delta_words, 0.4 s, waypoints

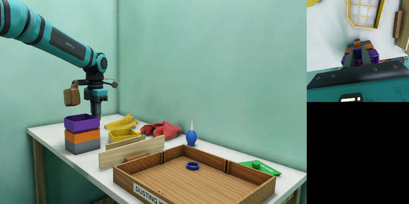R -235 247 1021, 1 100 -1, 68 -1 -73, 21. Camera 367, 0 17 99, 100 -2 0

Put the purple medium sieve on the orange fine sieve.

R down 12 tipaway 0 close 21
